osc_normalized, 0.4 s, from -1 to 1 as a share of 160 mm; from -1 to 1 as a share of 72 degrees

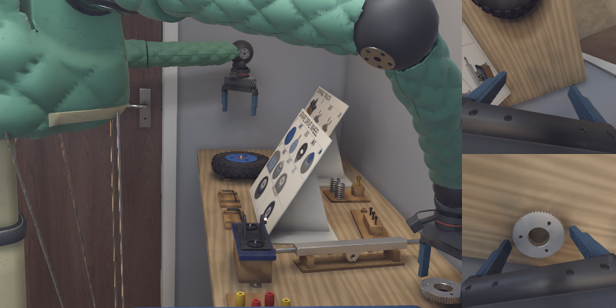R 631 -625 32, 0 0 -100, 11 99 0, 104. L 887 486 182, 0 0 -100, -41 91 0, 110. Base. Camera -413 -1347 591, 55 80 -25, 83 -56 3

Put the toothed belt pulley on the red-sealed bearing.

[-0.002, -0.001, -0.049, 0.000, 0.000, 0.000, -0.89, -0.002, 0.001, 0.002, 0.000, 0.000, 0.000, -1.00, 0.000, 0.000, 0.000]
